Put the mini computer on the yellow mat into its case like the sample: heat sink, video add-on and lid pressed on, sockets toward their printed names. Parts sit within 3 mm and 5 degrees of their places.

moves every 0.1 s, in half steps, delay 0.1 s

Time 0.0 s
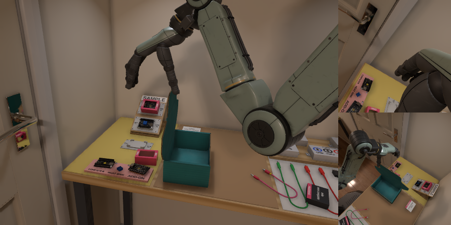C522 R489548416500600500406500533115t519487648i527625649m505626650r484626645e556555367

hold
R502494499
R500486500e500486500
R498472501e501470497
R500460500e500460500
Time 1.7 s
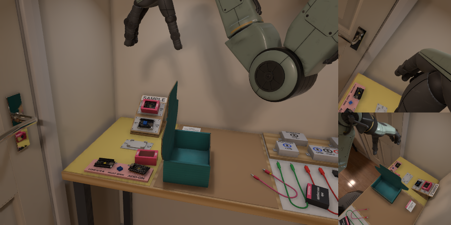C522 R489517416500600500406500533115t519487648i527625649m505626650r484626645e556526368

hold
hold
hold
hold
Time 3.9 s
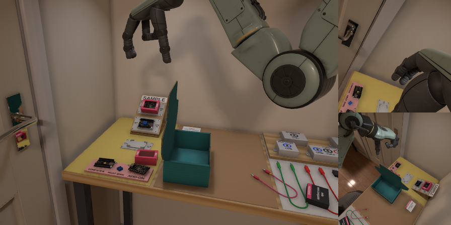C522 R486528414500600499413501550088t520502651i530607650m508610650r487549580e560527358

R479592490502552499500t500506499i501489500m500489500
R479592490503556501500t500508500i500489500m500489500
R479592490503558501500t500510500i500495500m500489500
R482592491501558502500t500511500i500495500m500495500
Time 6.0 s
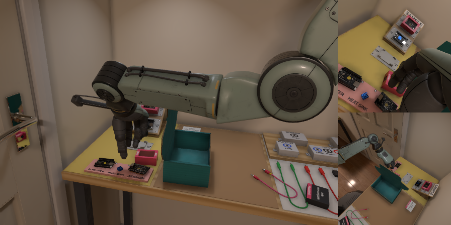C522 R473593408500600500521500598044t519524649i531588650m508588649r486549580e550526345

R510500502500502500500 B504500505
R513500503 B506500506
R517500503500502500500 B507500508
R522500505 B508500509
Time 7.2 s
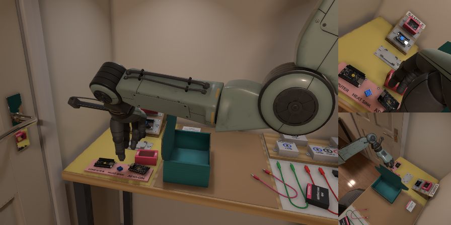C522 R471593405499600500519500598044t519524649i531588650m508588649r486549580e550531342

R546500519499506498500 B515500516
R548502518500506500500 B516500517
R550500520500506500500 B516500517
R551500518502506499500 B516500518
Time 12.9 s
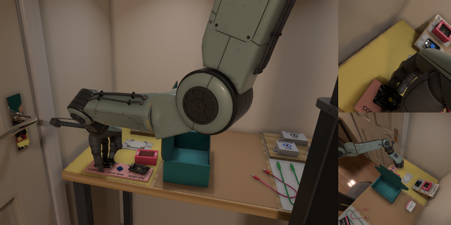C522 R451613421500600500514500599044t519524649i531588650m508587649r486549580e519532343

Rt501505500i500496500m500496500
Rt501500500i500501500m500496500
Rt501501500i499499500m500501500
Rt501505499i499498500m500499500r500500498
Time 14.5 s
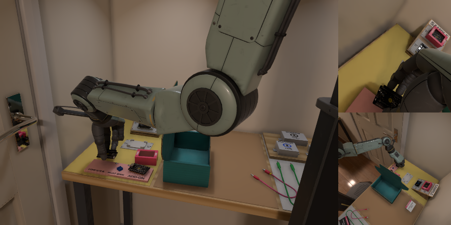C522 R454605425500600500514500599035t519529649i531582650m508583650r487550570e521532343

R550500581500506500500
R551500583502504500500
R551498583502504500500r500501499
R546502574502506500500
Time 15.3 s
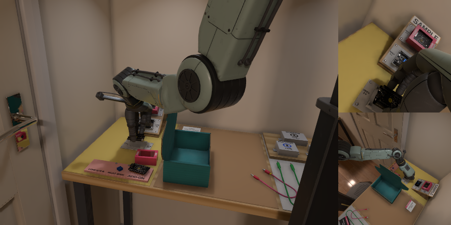C522 R473607456500600500521501598035t519529649i531582650m508583650r486551567e519529357

hold
hold
hold
hold
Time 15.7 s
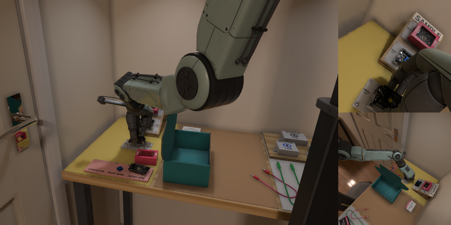C522 R473610457500600500521500598035t519529649i531582650m508583650r486551567e518529358

R500504498500504500500
R500508498500508500500
R500512500
R500514500
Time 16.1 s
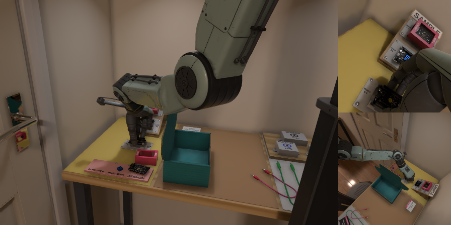C522 R473611457500600500524500597035t519529649i531582650m508583650r486551567e518528359

R500512500
R500508500
R500504500
hold
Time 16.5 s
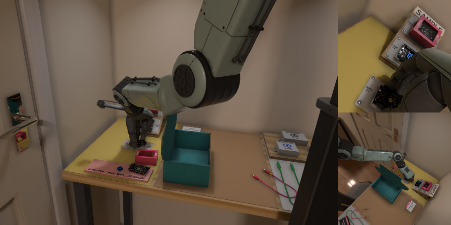C522 R473613457500600500524500597035t519529649i531582650m508583649r486551567e517528360

hold
R500500500t501504500i500498500m500498500
Rt500499500i500499500m500499500
Ri500501500m500501500
R500500500
Rt500499500i500502500m500502500
R500496500m500502500
R500482500t500495500i500505500m500505500r500500501
R500468500t500495500i500506500m500505500r500498506
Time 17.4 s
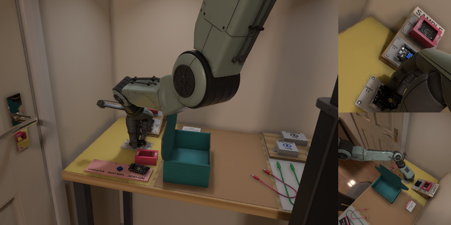C522 R473613457500600500524500597039t519527649i531584650m508585650r486551567e517528359

R500462500r500497508
R500464498t501498500m500502500r500497508
R500478498r500499506
Rr500500504
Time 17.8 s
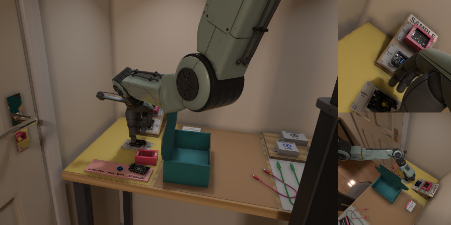C522 R473605457500600500524500597049t519522649i531590650m508590650r487549575e519529357

R500500502r500500503
hold
Ri500501500
Rt500496501i499506501m499495498
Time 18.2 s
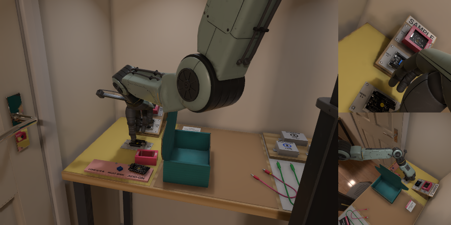C522 R473605457500600500524500597049t520522649i531590650m508591650r487548579e519529357

Rt500486502i496517502m498480486
Rt500474501i494527501m499464462
Rt500471498i493527498m500469450
Rt500479497i492518496m502483457
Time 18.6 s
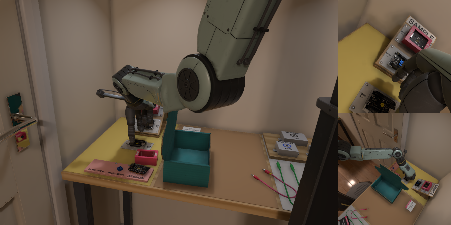C522 R473605457500600500524500597065t519503651i527613652m506561624r487548579e519529357

Rt500489497m501497481
Rm500498492
Rm500500496
R500500496500502500500t500506501i499498500
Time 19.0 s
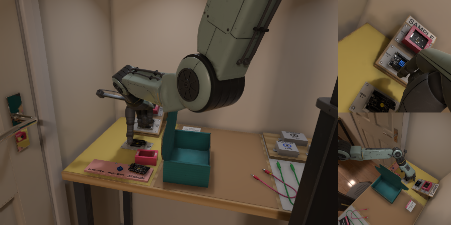C522 R473605457500600500524500597082t519487647i520625648m508552593r487548579e519529357

R496500482500512500500t500510501i499495501
R492500463500522500500t500512501i500492501
R487502435500528498500t500511500i500491501
R485504411500534498500t500511500i500490501
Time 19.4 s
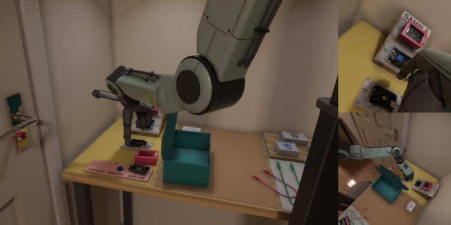C522 R472604451500600501536500593068t519498649i519618650m508553590r487548579e518529356

R482504397498538500500t500511500i500490500
R481502395498538500500t500508499i500489500
R482504397498538498500t500507496i500489496
R482504403498536498500t500505494i500493497
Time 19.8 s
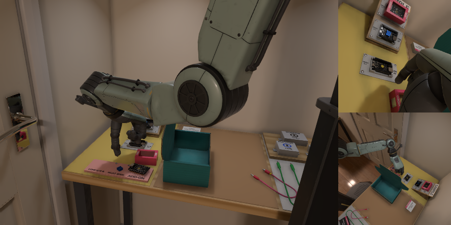C522 R468605429500600501560499580049t520510648i519605650m508553590r487548579e518531348

R486502425498528500500i500495495
R491502451498518500500t500501502i500498501m500500499
R496502476496510500500t500499502i500499497
Rt500500499
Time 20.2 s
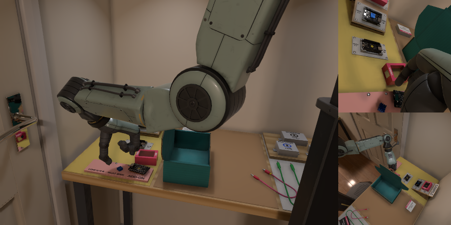C522 R466606415500600501574499567042t520514645i519598647m508553590r487548579e517531344

R500500500
Rt497500497
Rt500502496i500499497
R500502498t501505492i501495492
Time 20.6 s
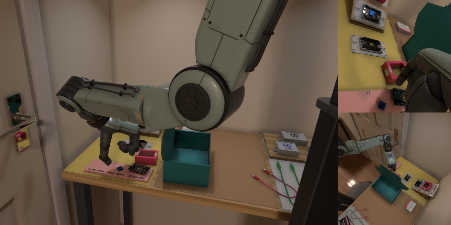C522 R465606414500600500575500566042t518514642i520598643m508553589r487548579e516531344

R500506500t503508487i502492488
R500510500t503510489i503490490
R500512500500502500500t502510494i502490495
R500516500t501510498i501490499
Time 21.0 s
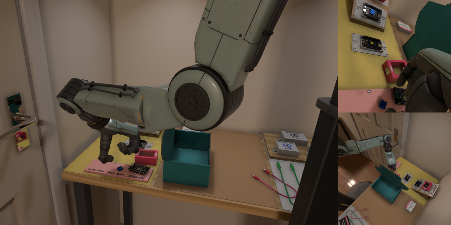C522 R466607414500600500575500566027t522524630i522588631m508553589r487548579e516531345

R500518500500502500500i500495500
R500520498i501495500
R500522498500502500500t500501500i500496500
R502522500
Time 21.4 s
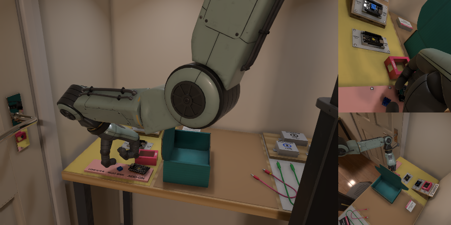C522 R465611414500600500576500565014t522533629i523580631m508553589r487548579e514531345

R500520500t500501500i500498500
R500516500t500503500
R500512500t500501499i500497499
R500508500t500501500i500499500
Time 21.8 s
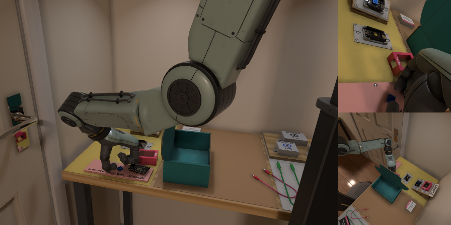C522 R465616414500600500576500565011t522534629i523577631m508553589r487548579e513530346

R500506500i500499500
Rt500502500i500501500
hold
hold
Rt500503500i500496500
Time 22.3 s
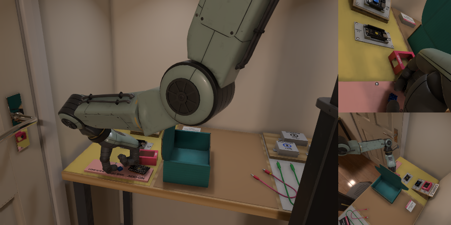C522 R465617414500600500576500565009t522536628i524577631m508553589r487548579e513530347

Rt500504500i500495500
Ri501495500
Rt500503500i501495500
Ri501495500
Ri500495500
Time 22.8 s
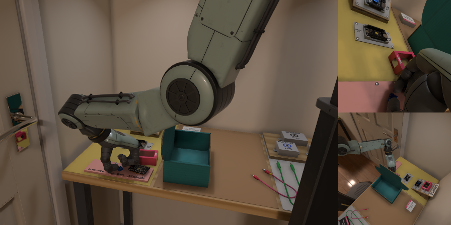C522 R465617414500600500576500565003t522540629i524571631m508553589r487548579e513530347

Rt500503500i500495500
Rt500500499i500499499
Rt501503498i501497497m500500499r500500499
R500502498t501505497i501495496m500500496r500500496
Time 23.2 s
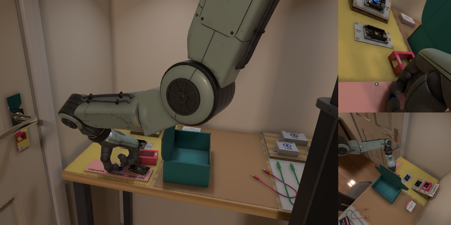C522 R465617414500600500576500565001t522540629i524568632m508553589r487548579e513530347

R500492500t501506497
R500474502i501494497m500500496r500500496
R504464516500496500500m500500496r500500497
R508466537500486500500t500507497m500500496r500500497
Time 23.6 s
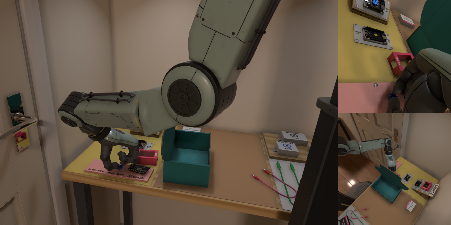C522 R465614414500600500576500565001t522540629i525568630m508553585r487548575e513530346

R512478563500476500500m500500496r500501497
R517492589500464500500m500500496r500501497
R518498603500458500500
R519500607502456500500m500500497r500501497
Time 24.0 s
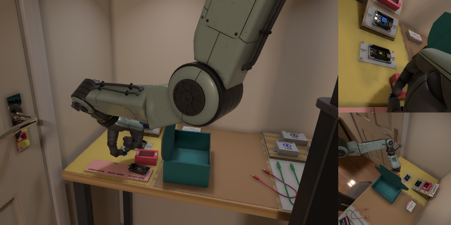C522 R468609427500600499563501577001t522540629i525568630m508553580r487549572e516531348

R518500603502458500500
R518500597502462502500m500501498r500501498
R516508579504472502500
R509518549m500501499r500502499
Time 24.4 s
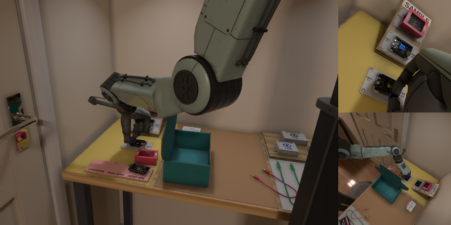C522 R472609450500600498536501593001t522540629i525568630m508553577r487550569e517529356

R504518524502496500500
hold
hold
R500500498
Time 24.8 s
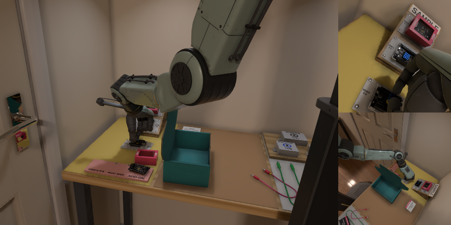C522 R474612457501600499530500595002t522540629i525568630m508554576r486552568e516527361

hold
R498504500
R498506500500498500500
R498510500500496500500
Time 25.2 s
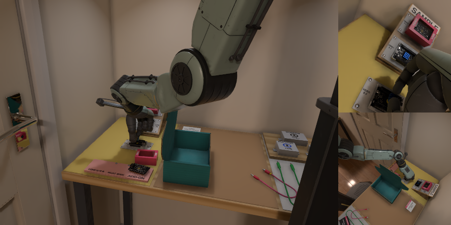C522 R473613457500600500530500595002t522540629i525568630m508554576r486552568e516527361

R500514498
R500514500
R500510500
R500506500
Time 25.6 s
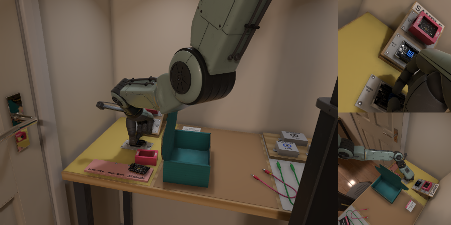C522 R473615457500600500529500596002t522540629i525568630m508554576r486552568e515527362

hold
hold
Rt500503499i500497499
R500502500t500499500i500499500
Ri500501500
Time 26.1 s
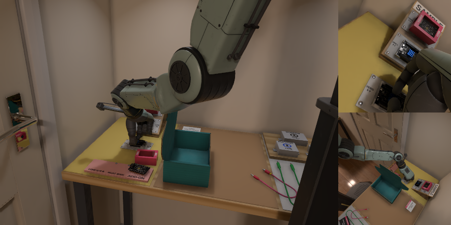C522 R473616457500600500529500596002t522540629i524568630m508554576r486552568e515527362

R500500500t500499500
Rt500499500i500502500
Rt500498500i500503500
R500496500t500496500i499505500
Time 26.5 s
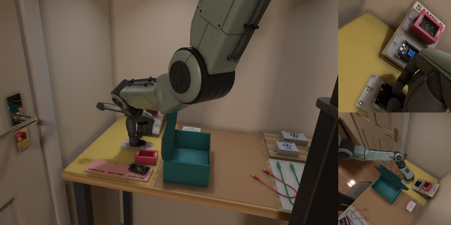C522 R473616457500600500529500596003t522539629i525569630m508554576r486552568e515527362

R500490500t500497500i499506500
R500480500t500499500m500499505r500498504
R500472500m500498508r500499506
R500468500t500501500m500498509r500499506
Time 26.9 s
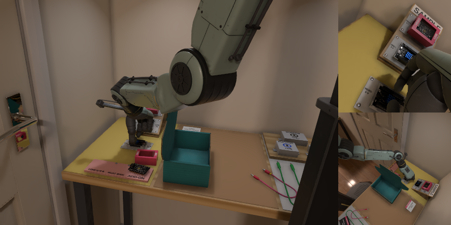C522 R473612457500600500529500596009t522536629i524575630m508553579r487551570e516527361

R500468498m500500507r500499507
R500480500m500501505
Rm500500503r500498505
Rm500500502
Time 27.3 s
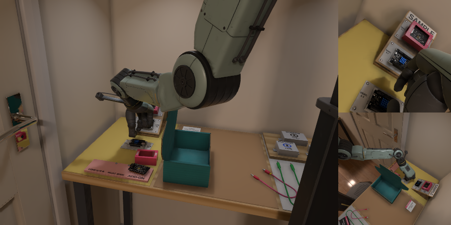C522 R473607457500600500529500596008t522537629i524575630m508552588r487549578e517528359

R500500500m500500502
Rt501501500i500501501
Rt515507503i499508505m499500506r500500502
Rt542526499i497537513m498513537r500499518
Rt555546487i505577499m496564560r496530556
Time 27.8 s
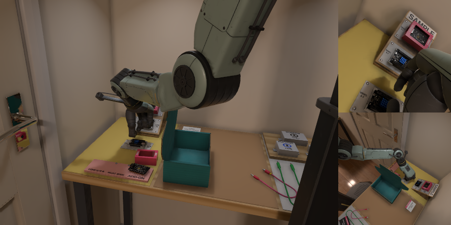C522 R473607457500600500529500596007t525538629i523577632m508552591r487548580e517528359

Rt544562470i507579485m497617536r492591556
Rt512564460i510557475m500618495r492617523
Rt492547467i509524482r495599482
Rt493521480i505504496m502532483r499537482
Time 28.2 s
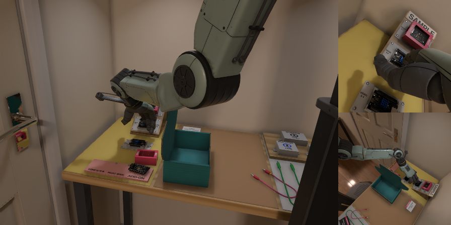C522 R473607457500600499529500596032t585600605i529662625m504640650r479626644e517528359

Rt498500500i499486513m500517489r500508493
Rt496482513i490452531m499473503r501470518
Rt484466518i489416531m501421482r504419514
Rt470452512i493409517m502412453r508389475
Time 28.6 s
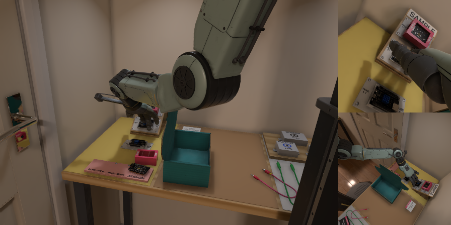C522 R473608456500600499529501596011t576618593i530653634m505642648r478661628e517528359

Rt460450497i499432500m503435440r507413444
R498498496t470464493i502468495r505461443
Rt482479494i501490498
Rt493495495i501496499r500500491
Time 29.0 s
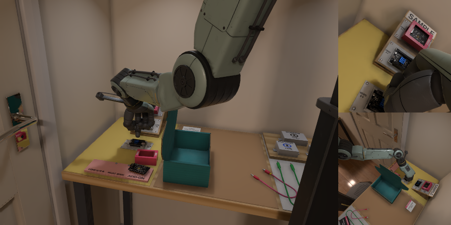C522 R473607457500600500529500596000t537561602i523561650m508553594r486549590e517528359

R500502500t497498498i500496499m500500499r500500497
R501506494t498498498i500495498
R503510490i500498499r500500499
R503510492t498499499i500499500
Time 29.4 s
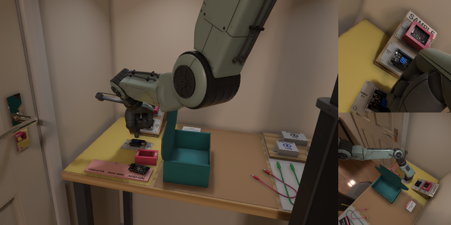C522 R473608457500600500529500596000t529554597i523558649m508553590r487548581e517528359

R502510496i500501500
R504514500
R504518500i500501500
R504518498i500502501
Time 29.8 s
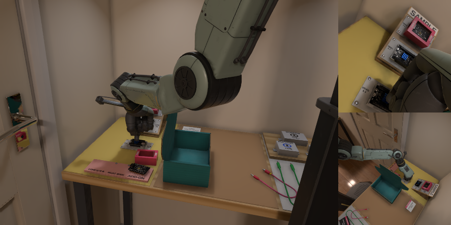C522 R474610456500600500529500596000t527553596i524556648m508553590r486548580e517528358

R503526494
R503532492
R505538489i499503502
R505542489i499505502
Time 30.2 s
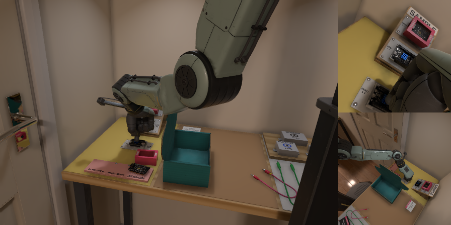C522 R474611457499600502529499596000t527553596i524552647m508553590r486548580e517528359

R503544486496500498500
R505546485i498509503
R505546487i499507502
Ri498508502
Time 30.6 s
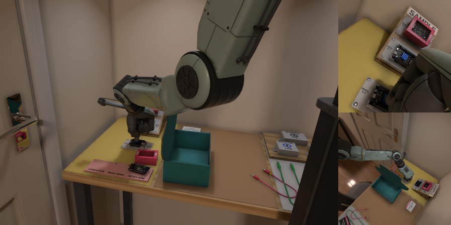C522 R474611456498600502528498596000t527551597i524551647m508553590r486548580e518528359

Ri498508503
R505542489i498510503
R503532492
R501520492i498511504
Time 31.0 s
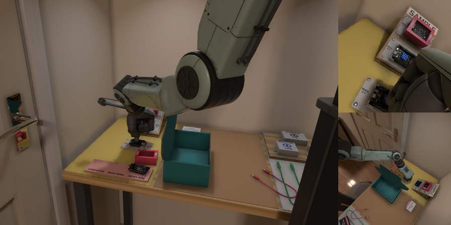C522 R474611456498600502528498596000t527551597i524552647m508553590r486548580e518528359

R500508496t500502500i498512503
R498498498t500502499i498512504
R500494500i498513504
R500490502i498511503
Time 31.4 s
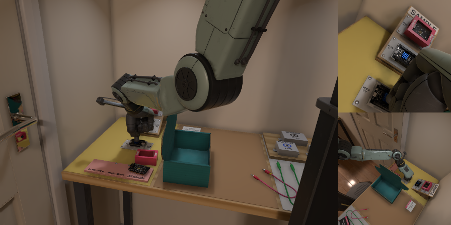C522 R474610456499600500529500596000t527552597i523557649m508553590r486548580e518529358

R500484502i499505501
R500478500i501494498
R500478498i501492498
R500480500i501495499
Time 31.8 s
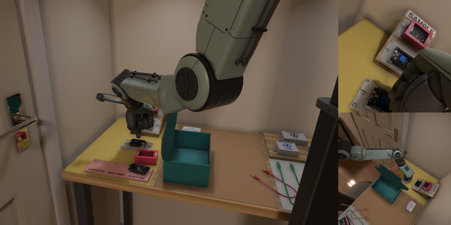C522 R474607456500600500529500596000t527553596i522565651m508553590r486548580e518529358

R500488500i501495499
hold
Ri500498499
hold
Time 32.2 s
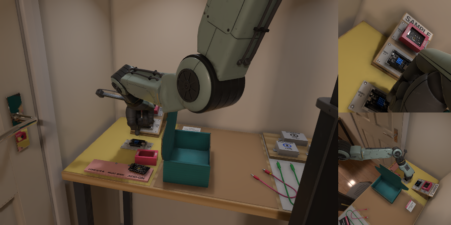C522 R474604456500600500529500596000t527553596i523558649m508553590r486548580e519529357

hold
Rt500500509i499510503m500500504
Rt498490535i500532506m499505526
Rt494462551i501552503m498532550
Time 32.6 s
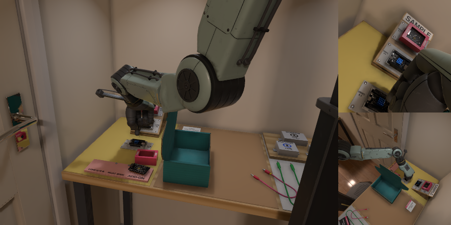C522 R474604456500600500529500596000t527553598i523560649m508552591r486548580e519529357

Rt493440541i507553498m499561553
Rt495446519i507536495m500561533
Rt498466501i507522495m503546510
Rt499486498m502521501
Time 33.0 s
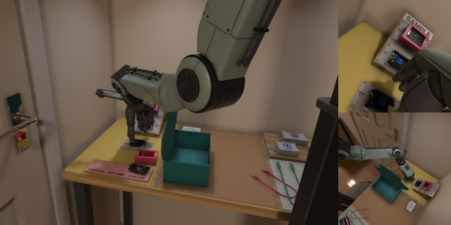C522 R474604456500600500529500596089t520501650i527613652m506605649r486548580e519529357

hold
hold
hold
R502500484500504500500t500507501i500500499m500497499
